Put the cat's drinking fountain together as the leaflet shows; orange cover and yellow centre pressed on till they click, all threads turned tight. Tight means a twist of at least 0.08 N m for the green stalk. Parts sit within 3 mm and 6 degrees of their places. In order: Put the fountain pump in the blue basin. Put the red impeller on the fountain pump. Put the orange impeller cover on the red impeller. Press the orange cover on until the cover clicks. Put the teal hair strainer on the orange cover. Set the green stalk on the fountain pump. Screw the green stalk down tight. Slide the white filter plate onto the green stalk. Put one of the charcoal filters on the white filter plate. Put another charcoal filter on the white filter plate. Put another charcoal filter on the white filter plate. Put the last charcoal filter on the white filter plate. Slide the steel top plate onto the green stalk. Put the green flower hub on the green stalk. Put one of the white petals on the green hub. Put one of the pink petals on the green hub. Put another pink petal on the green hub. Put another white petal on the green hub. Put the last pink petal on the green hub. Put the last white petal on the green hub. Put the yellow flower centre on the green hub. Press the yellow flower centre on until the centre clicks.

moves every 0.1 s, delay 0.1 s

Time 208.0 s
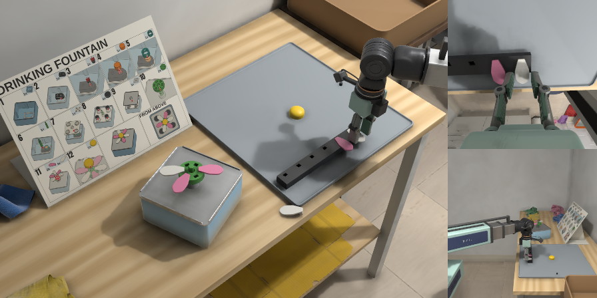C547 R586766517500600500577500564033e610708510

hold
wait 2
R500500500500500500467
hold
hold
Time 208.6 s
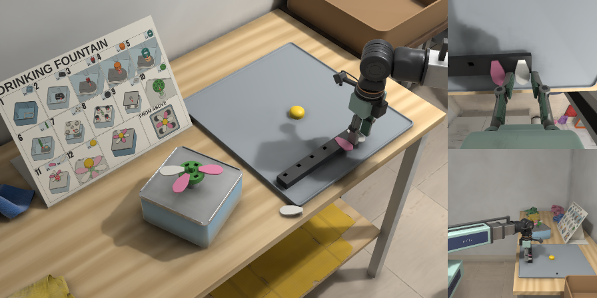C547 R586767517500600500577500564032e610709510

hold
hold
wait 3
R500486500
R499472499
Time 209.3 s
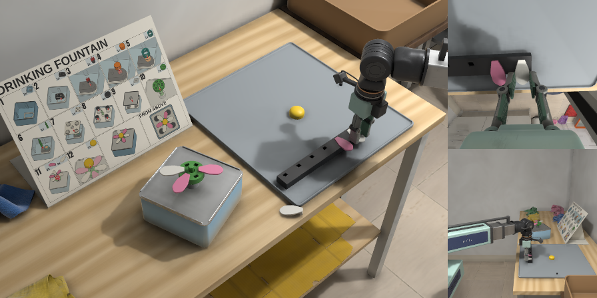C547 R586767517500600500577500564026e610709510

R491457494500501500500
R480451487
R465455478500502499500
R452463470
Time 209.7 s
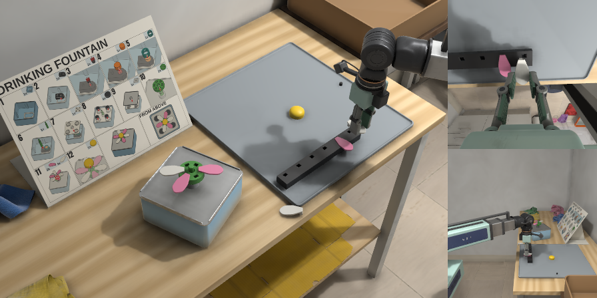C547 R584756515500600500577500564026e608701509

R444472464500502500500
R440476461500502500500
R439478460500503500500
R439478460
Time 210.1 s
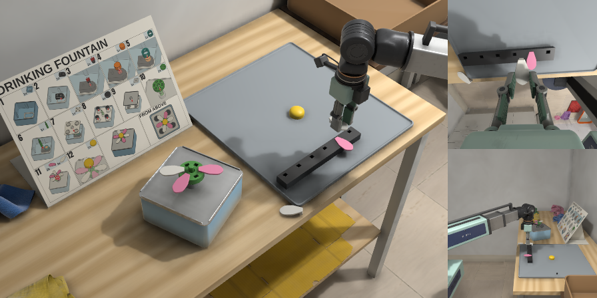C547 R566745504500600500578500562026e588691499

R438478460500503500500
R438479460
R438479460499503501500
R439478460
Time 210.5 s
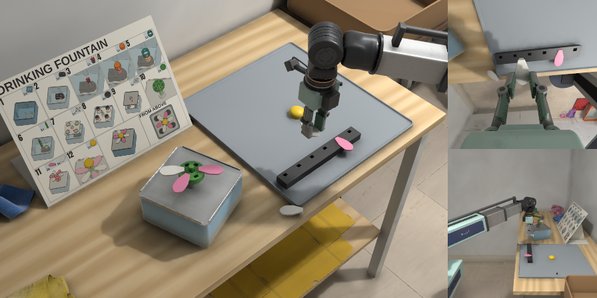C547 R550739493501600501580499560026e574686491

R439478461499503501500
R438478460
R438479460500503500500
R438479460
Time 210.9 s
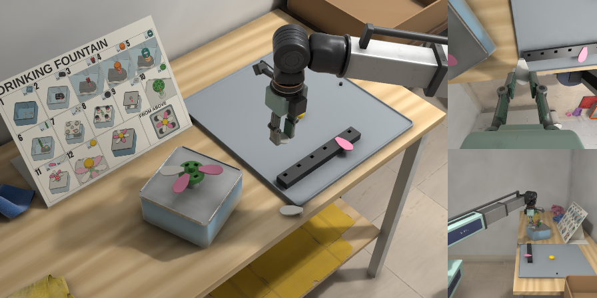C547 R529732480500600500582500558026e551678478

R438480460500503500500
R438481460
R438487460500503501500
R439495460
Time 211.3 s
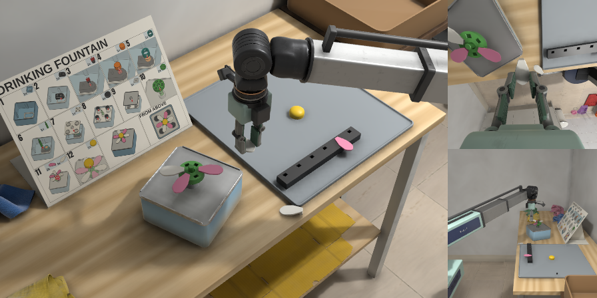C547 R512727469500600500583500556026e537674470

R447511466500502501500
R457525473
R472532482
R485530491
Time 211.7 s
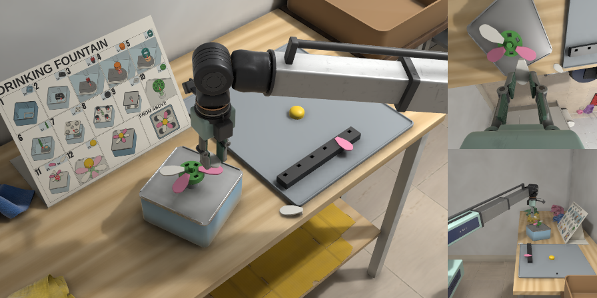C547 R495728458500600500584500554026e520675460

R494520496
hold
hold
hold
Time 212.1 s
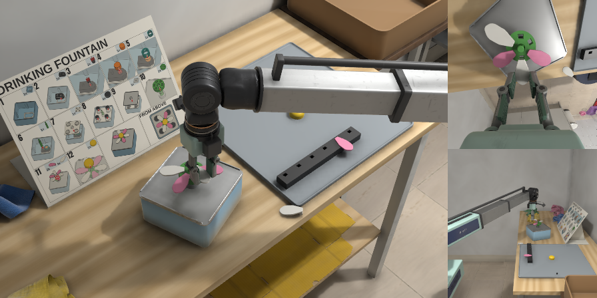C547 R491735455500600500584500554026e516681458

hold
hold
R500502500
R501504500
R501506500
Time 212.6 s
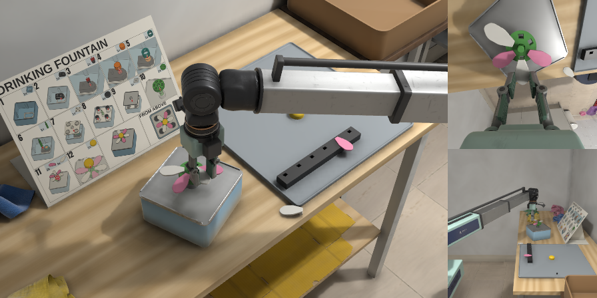C547 R492736455500600500584500554026e516682458

R501507500
R500507500
R500508500
R500508500
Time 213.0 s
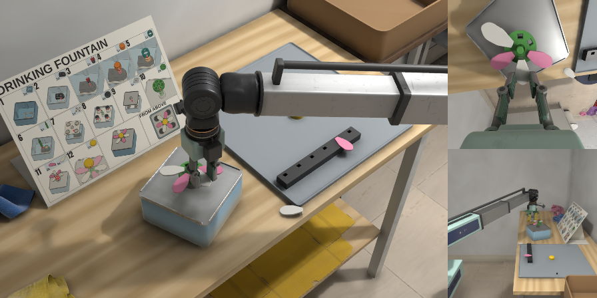C547 R492738455500600500584500554026e517683458

R500508500
R500508500
hold
R500504500
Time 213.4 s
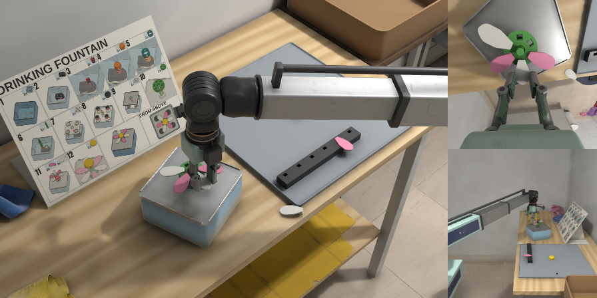C547 R492740455500600500584500554026e517686458

hold
hold
hold
R500500500500501500510
R500500500500501500507
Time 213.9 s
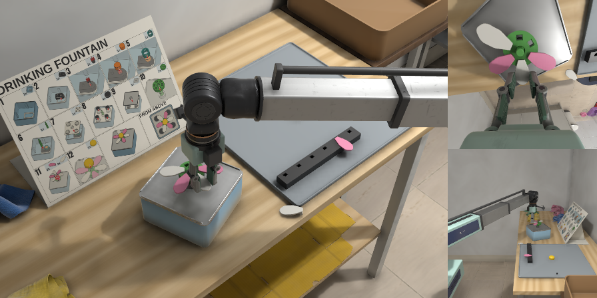C547 R492741455499600500584500554026e517686458

hold
hold
hold
hold
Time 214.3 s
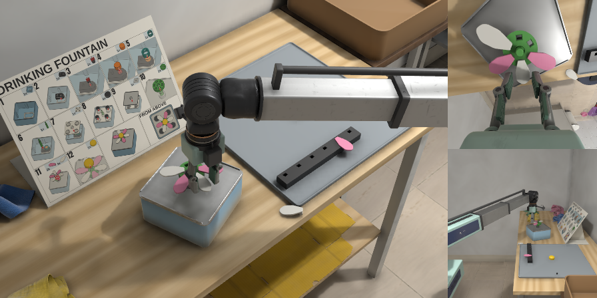C547 R492741455499600500585500553036e517686458

hold
hold
R502488501
R507478504
R523477514500499500500
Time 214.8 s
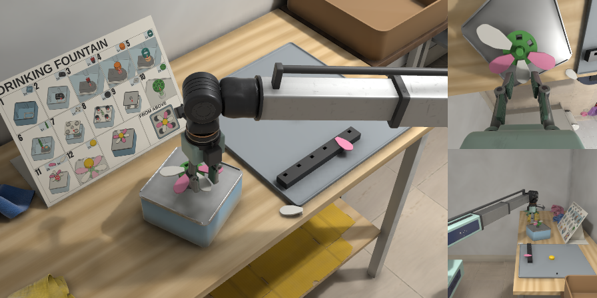C547 R492740455500600500585500553033e517686458

R539485525500498500500
R553498533500497500500
R559508537500497499500
R561514538500497499500
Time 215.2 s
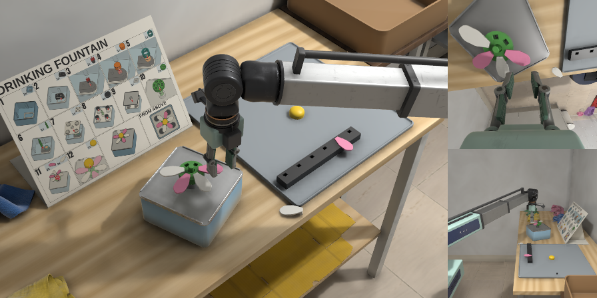C547 R503735463499600500584501555033e526681463

R562517538500497499500
R562518539500497500500
R562518538500497500500
R562518538500497500500
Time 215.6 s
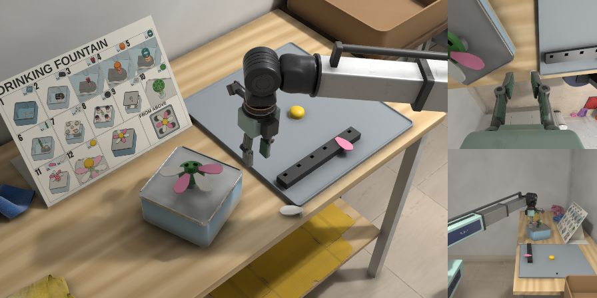C547 R524741476500600500582500558033e549687476

R562517538500497500503
R562517538500497500500
R562517538500497500500
R562518538500497499500
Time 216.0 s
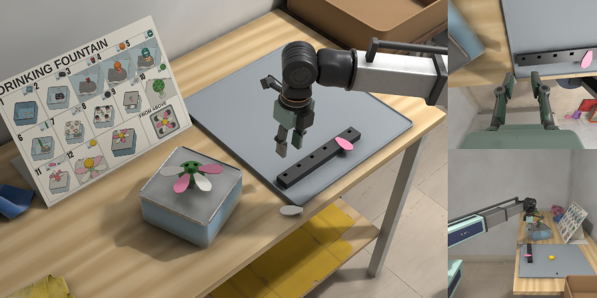C547 R541746486499600500580501560036e563691484

R562518538501497499500
R562518539501497499500
R561518538501497500500
R559519537500497500500
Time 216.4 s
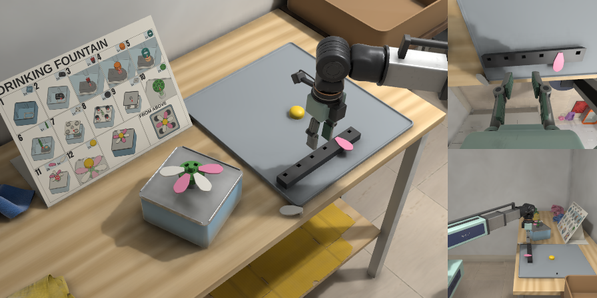C547 R562752500500600500578500563036e587697497

R555520534500497500500
R542521525
R527520516
R513515508
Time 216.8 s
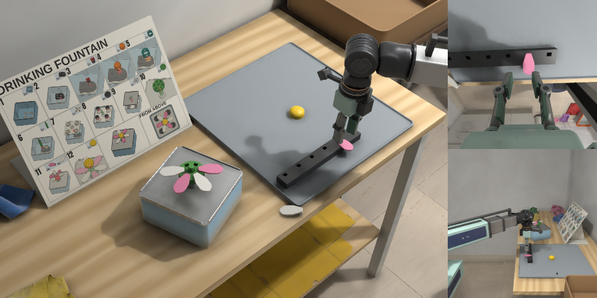C547 R575757508500600500576501565036e599701503

hold
hold
hold
hold
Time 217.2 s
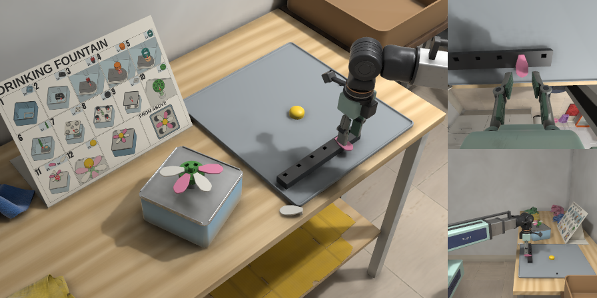C547 R578760509500600500576500565036e602704504

R499507500
R499515500
R499519500
R499518500
R500513500
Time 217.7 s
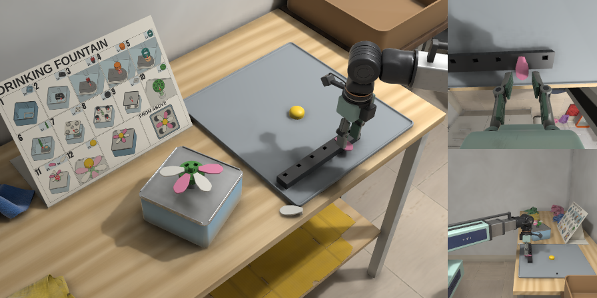C547 R577764509500600500576500565036e602708504

hold
hold
R500501500500500500464
hold
